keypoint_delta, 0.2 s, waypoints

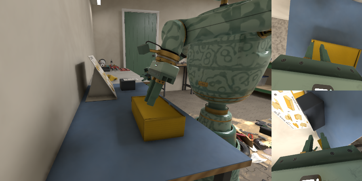R 55 200 1099, -64 28 -72, 33 94 7, 26. L 43 142 399, -36 93 -7, -18 0 98, 22. Base. Camera 278, 0 27 96, 100 1 0

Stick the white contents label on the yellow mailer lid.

R490500496501501500501501500 L500501500499499500499499500 B500500500
